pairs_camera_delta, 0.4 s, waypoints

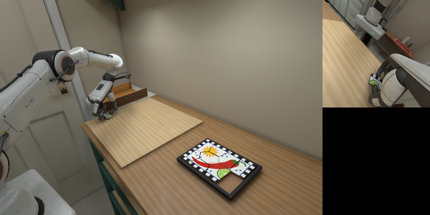R -291 52 980, 10 90 41, -57 39 -72, 18, tips 24 38 154, 24 93 156, 9 62 99, -14 57 88, -30 56 79. Base. Camera 455, -11 -89 -44

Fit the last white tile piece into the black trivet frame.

position x=+0 y=-5 z=-3 rotation rx=+0.1 ry=+0.7 rz=-0.2 grip=-15 thumb thumb_x=+1 thumb_y=+4 thumb_z=-1 index index_x=+1 index_y=-5 index_z=-1 middle middle_x=+0 middle_y=+0 middle_z=-7 ring ring_x=+0 ring_y=+1 ring_z=-7 little little_x=+0 little_y=+1 little_z=-5 | base forward=+0 left=+0 turn_left=+0.0
